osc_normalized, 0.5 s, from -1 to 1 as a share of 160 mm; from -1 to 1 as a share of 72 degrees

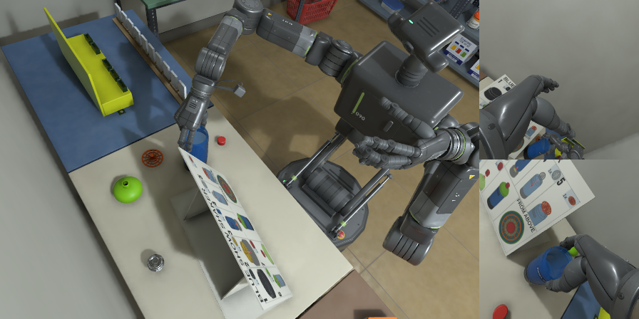R 574 -320 929, 0 -1 -100, 94 35 0, 74, tips 16 3 125, 24 92 126, 6 92 125, -10 43 56, -22 42 51. L 465 65 1297, 28 -96 9, -96 -28 -2, 96, tips 15 12 123, 21 -106 124, 4 -106 125, -13 -107 122, -28 -104 102. Base. Camera 935 136 1723, -43 -33 -84, -73 67 11

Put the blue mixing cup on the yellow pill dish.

[-0.006, 0.006, 0.001, -0.001, -0.003, -0.724, -0.23, 0.000, 0.000, 0.000, 0.000, 0.000, 0.000, 0.000, 0.000, 0.000, 0.000, 0.000, 0.000, 0.000, 0.000, 0.000, 0.000, 0.000, 0.000, 0.000, 0.000, 0.000, -1.00, 0.000, 0.000, 0.000, 0.000, 0.000, 0.000, 0.000, 0.000, 0.000, 0.000, 0.000, 0.000, 0.000, 0.000, 0.000, 0.000, 0.000, 0.000]
